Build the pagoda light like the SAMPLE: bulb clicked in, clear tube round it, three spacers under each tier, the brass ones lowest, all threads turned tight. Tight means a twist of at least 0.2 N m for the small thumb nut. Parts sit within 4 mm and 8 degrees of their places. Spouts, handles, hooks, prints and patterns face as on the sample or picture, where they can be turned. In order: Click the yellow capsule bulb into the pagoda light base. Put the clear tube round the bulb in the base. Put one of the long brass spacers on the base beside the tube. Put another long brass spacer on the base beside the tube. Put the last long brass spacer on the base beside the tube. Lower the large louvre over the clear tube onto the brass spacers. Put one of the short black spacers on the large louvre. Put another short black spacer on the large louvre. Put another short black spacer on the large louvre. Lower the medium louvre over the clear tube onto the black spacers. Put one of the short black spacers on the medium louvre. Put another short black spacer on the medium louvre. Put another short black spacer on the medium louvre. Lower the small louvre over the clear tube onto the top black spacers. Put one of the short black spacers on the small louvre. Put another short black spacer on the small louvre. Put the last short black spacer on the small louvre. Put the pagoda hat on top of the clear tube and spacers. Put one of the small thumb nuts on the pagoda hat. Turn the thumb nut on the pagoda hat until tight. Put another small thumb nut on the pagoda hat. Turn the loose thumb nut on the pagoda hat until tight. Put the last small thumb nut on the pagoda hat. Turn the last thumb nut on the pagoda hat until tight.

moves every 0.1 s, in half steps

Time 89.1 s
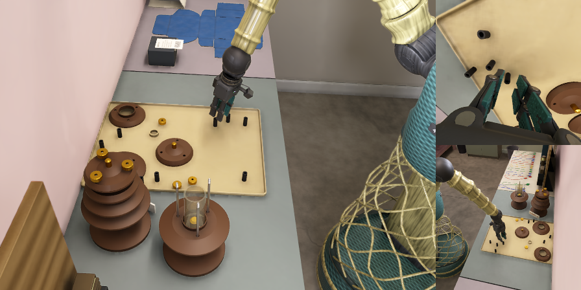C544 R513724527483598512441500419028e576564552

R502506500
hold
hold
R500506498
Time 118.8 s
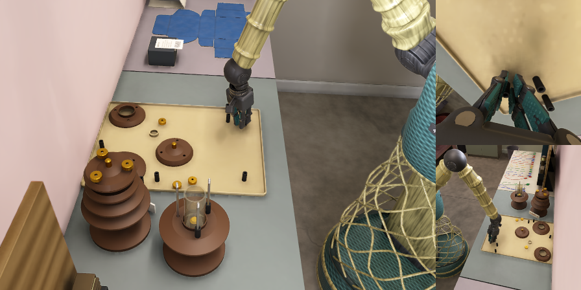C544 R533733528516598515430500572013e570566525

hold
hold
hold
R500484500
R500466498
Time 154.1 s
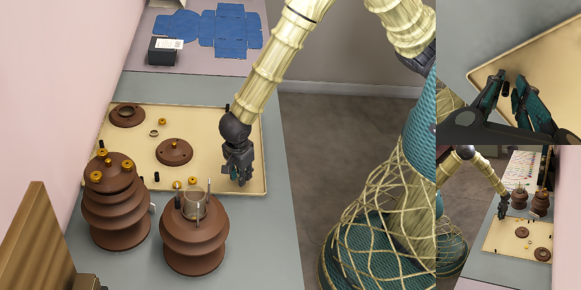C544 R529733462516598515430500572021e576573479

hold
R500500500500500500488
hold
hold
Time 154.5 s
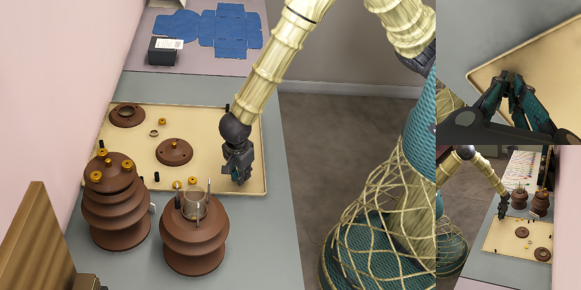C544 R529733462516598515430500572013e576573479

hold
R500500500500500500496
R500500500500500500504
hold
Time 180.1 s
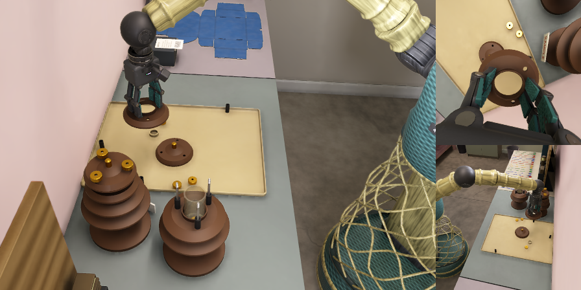C544 R458680479500600501428500431059e557582533

R544464407
R544464405
R546466405500502500500
R546468407
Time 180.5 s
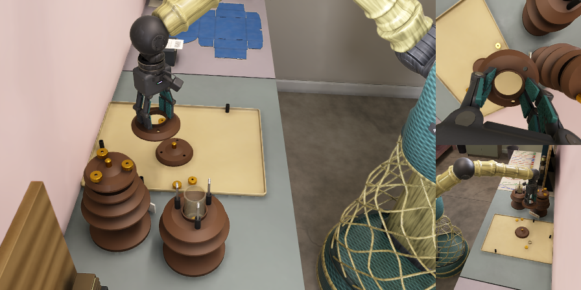C544 R468673458500600500427500432059e562576523

R546470407
R544472405
R544474405500502500500
R546478405
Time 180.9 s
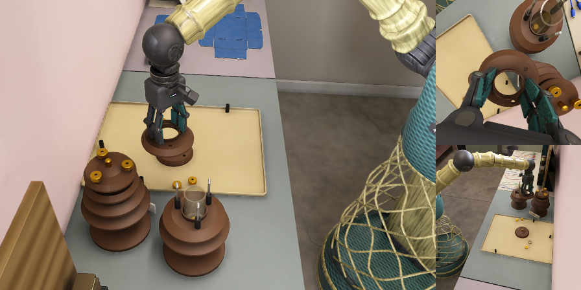C544 R478667438499600501426500432059e566572510

R549480403
R547484403
R547490403
R544498405498502500500
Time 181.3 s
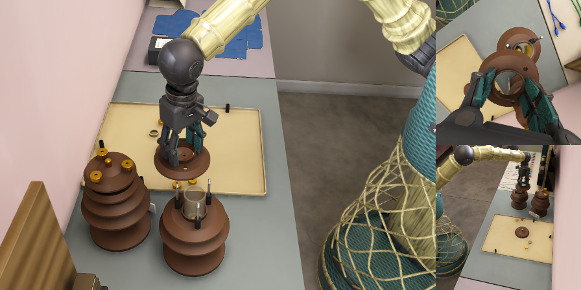C544 R488664416500600501426500433059e570571496

R540512418
R533528433
R519534463
R506532489
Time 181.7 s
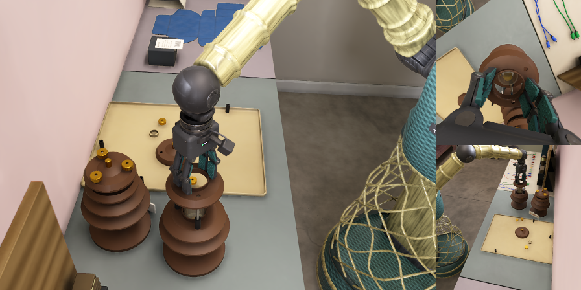C544 R495669402499600500425500433059e572574486

R500518502
R499506504
hold
hold
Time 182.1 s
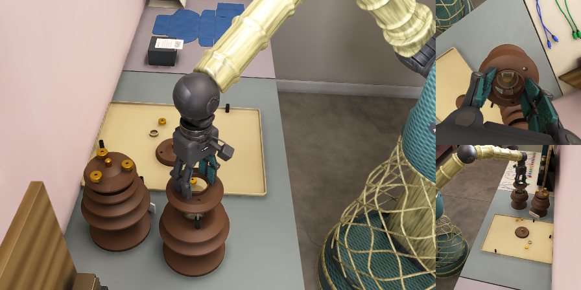C544 R495672402500600500425500433059e571574486

hold
hold
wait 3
R500500500
hold
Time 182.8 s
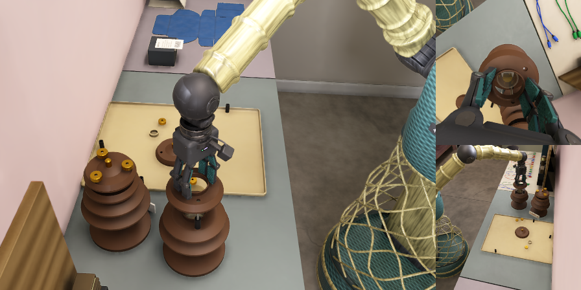C544 R495672402500600500425500433059e571575486

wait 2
R502500500
R502504500
R500506500
R500506500
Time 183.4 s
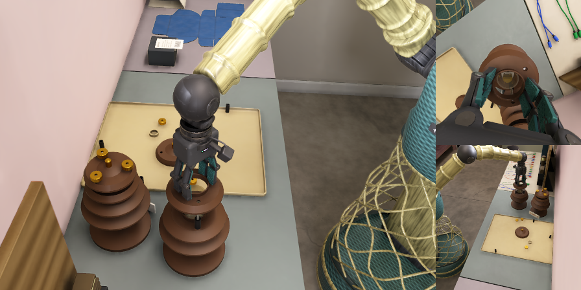C544 R495673402500600500425500433059e571575486

R500506500
R502506500
R502506500
R500506500
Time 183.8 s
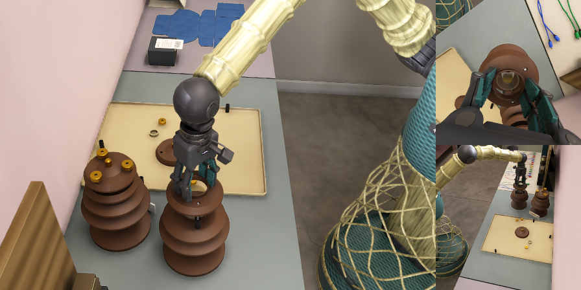C544 R495675402500600500425500433059e570575486

R500504500
hold
hold
hold
R500508500
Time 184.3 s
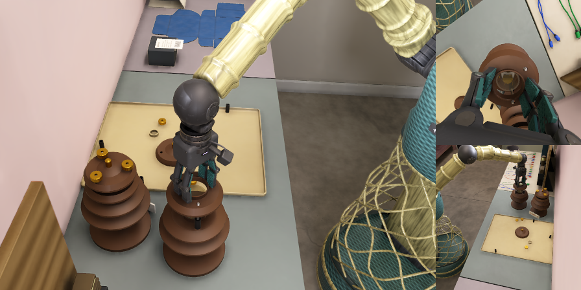C544 R495675402500600500425500433059e570576486

R500522500
R500540500
R502550498
R502544498
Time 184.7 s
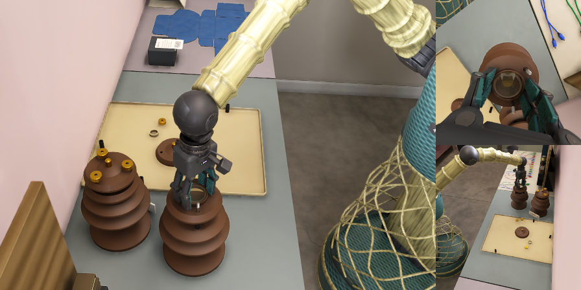C544 R494683402500600500425500433059e568578485

R502528500
R502512500
hold
hold
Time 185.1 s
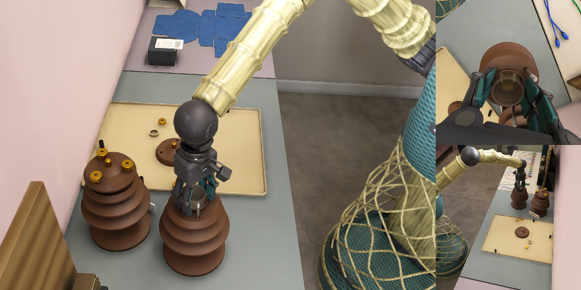C544 R495687402500600500425500433059e568580484

R500500500500500500510
hold
hold
hold
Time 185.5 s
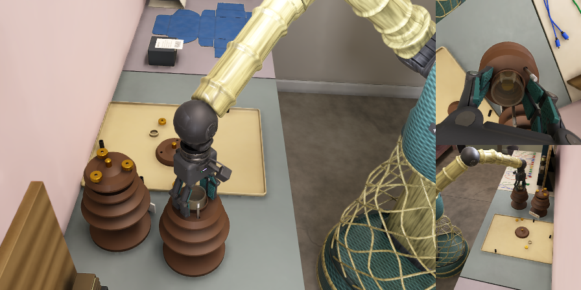C544 R495687402500600500425500433069e567580484

hold
hold
R500482500
R500462500
R502434498
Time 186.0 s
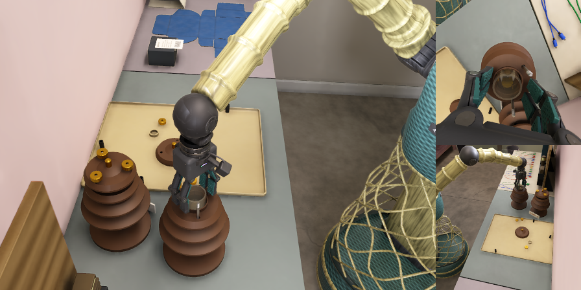C544 R494682403500600500425500433069e568579485

R504416503
R504420521
R510442547502500500500
R514472576
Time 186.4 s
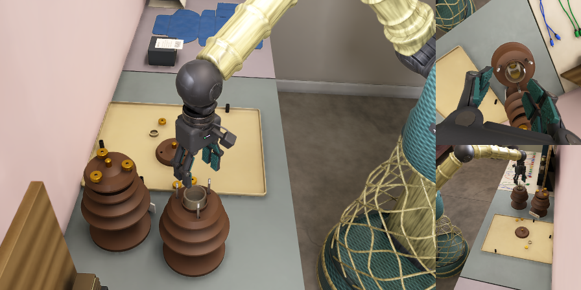C544 R496667409499600500425500433069e573571491

R521494595502500502500e516456578
R522506608504500503500
R522510610
R523514604504498501500
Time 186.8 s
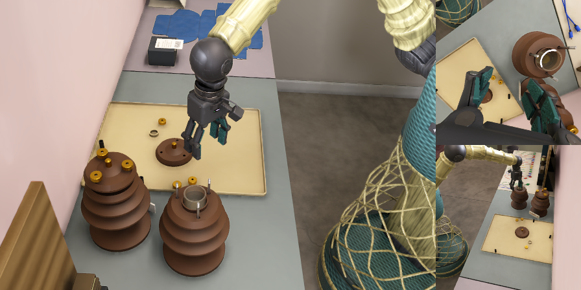C544 R501669432497600502426499433069e577561508

R523518604506498503460
R521520606506500503460
R521522606504500503463
R521524604504498503500
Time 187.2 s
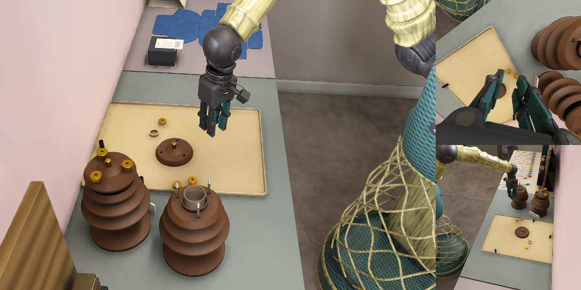C544 R505674455495600504426499432028e581555523

R521526604506498503500
R521526604506500503500
R523528602506500501500
R522530602506500503500
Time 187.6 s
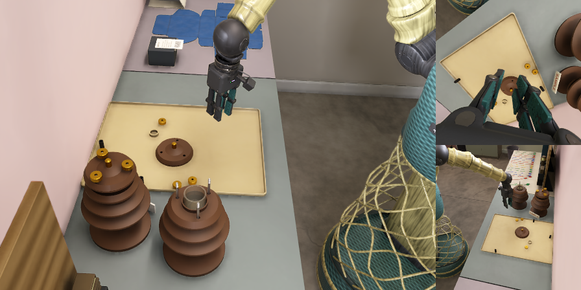C544 R510680478493599507427499432028e586552537

R520532601506500503500
R522534602506500503500
R522536602506500503500
R522538600506498503500
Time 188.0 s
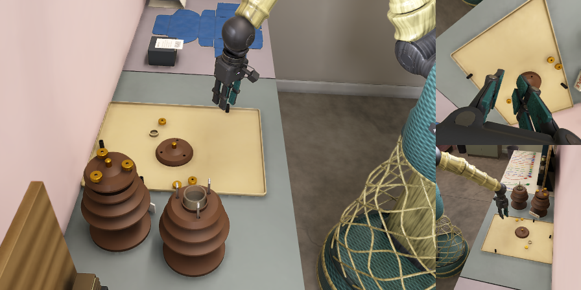C544 R515688500490599510427499431028e591550547

R522540600
R520542597504500503500e511502539
R518546597506500503500e507504530
R519550593506500503500
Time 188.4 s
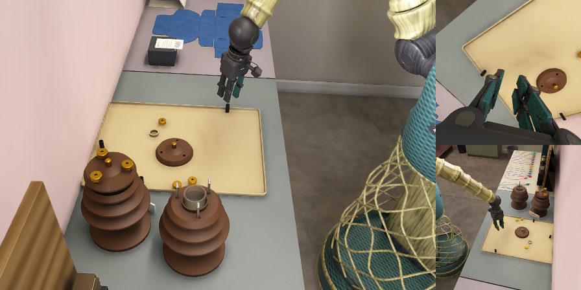C544 R519698522488599512428500431028e593551556

R519554591506500503500
R518560587504498503500
R517568583504498503500
R515574570504500503500
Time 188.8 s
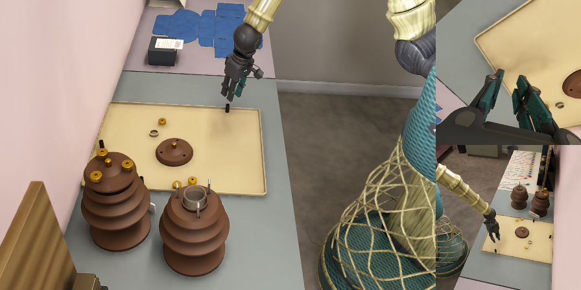C544 R523712540486598514428500430028e591553558

R510576553504500503500
R507560530
R504538511
R503518505
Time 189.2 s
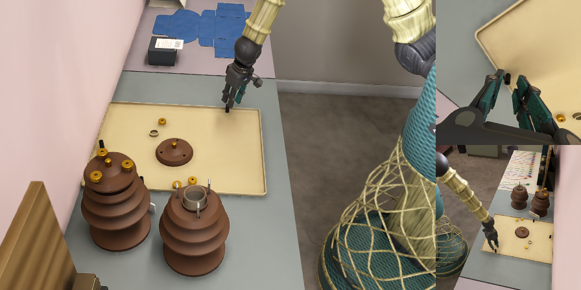C544 R524724546485598515428500430028e582558551

R502506500
R500502498
hold
hold
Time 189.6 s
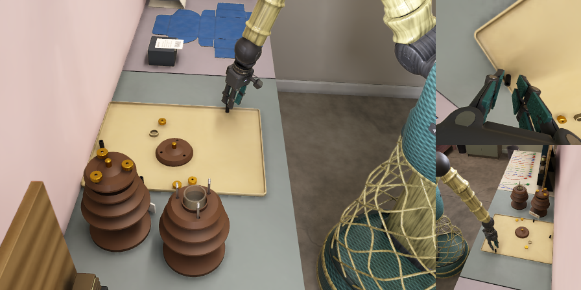C544 R524725546485598515428500430028e581559550

hold
R500506498
R500514498
R498528498e476516477
R498536500e469522470
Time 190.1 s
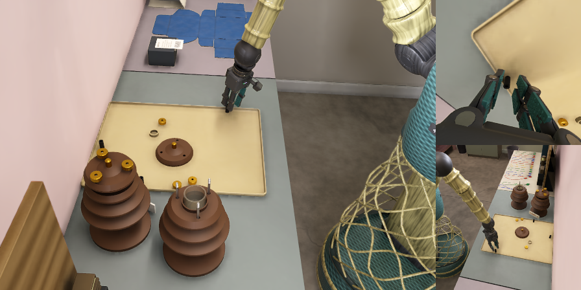C544 R524728546485598515428500430028e578561547

R500532500e473520470
R500518498500500500493e484512479
R500506498e492504488
R500502500e497502493
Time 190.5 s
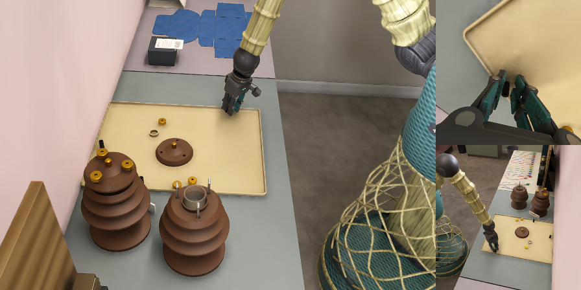C544 R524733546485598515428500430021e574564542

Re498502498
Re500500500
Re500498500
R502498498500500500488e500500500
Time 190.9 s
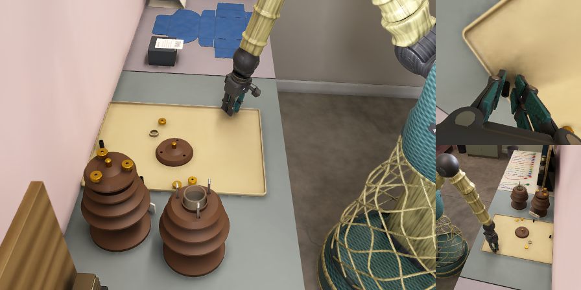C544 R524733546485598515428500430021e574564542

Re500500500
Re500500500
R500500500e500500500
Re500500500
R500500500500500500496e500500500
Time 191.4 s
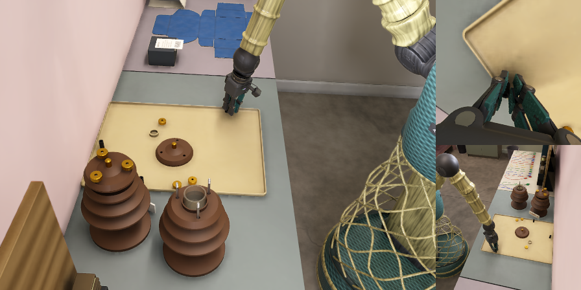C544 R524733546485598515428500430013e574564542

R500500500500500500504e500500500
Re500500500
Re498500498
Re498500498
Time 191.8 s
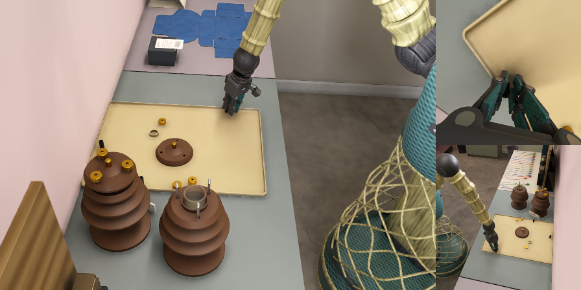C544 R524733546485598515428500430013e574564542

Re500500500
Re500500500
Re500500500
Re500500500
Re500500500
Re500500500
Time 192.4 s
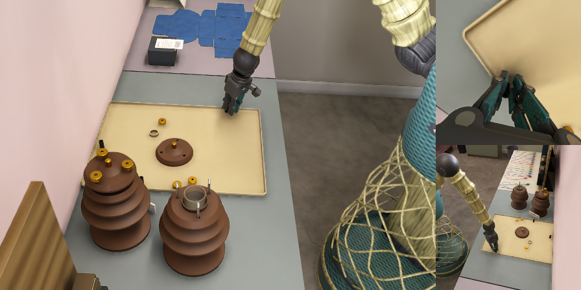C544 R524733546485598515428500430013e574564542

R500496500
R500484500
R501466496
R501438484500494502500
